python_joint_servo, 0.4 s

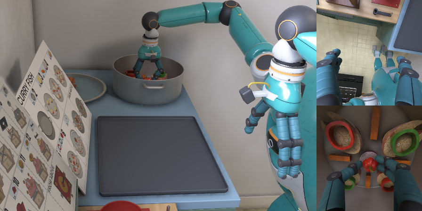R joints 81 118 -65 94 111 -80 0, 398 -575 50, -2 -1 -100, 100 0 -2, 30, tips 0 -24 145, 12 22 146, -12 25 147. L joints 155 89 -86 113 -51 107 -28, 376 244 264, 0 0 -100, 0 -100 0, 126, tips 0 75 145, 12 -74 147, -12 -74 147. Torso joints 373. Base. Camera 776 783 651, -27 -85 -45, -96 26 8
right.servo_j([1.417, 2.065, -1.142, 1.647, 1.929, -1.403, -0.009])
right.gripper.move(0.030)
right.move_thumb(0.000, -0.024, 0.145)
right.move_index(0.012, 0.022, 0.146)
right.move_middle(-0.012, 0.025, 0.147)
left.servo_j([2.706, 1.547, -1.505, 1.977, -0.893, 1.873, -0.486])
left.gripper.move(0.126)
left.move_thumb(0.000, 0.075, 0.145)
left.move_index(0.012, -0.074, 0.147)
left.move_middle(-0.012, -0.074, 0.147)
torso.move(0.373)
base.move(0.000, 0.000, 0.000)

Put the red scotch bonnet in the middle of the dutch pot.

right.servo_j([1.428, 2.070, -1.118, 1.638, 1.932, -1.440, -0.010])
right.gripper.move(0.039)
right.move_thumb(0.000, -0.029, 0.146)
right.move_index(0.012, 0.027, 0.146)
right.move_middle(-0.012, 0.029, 0.147)
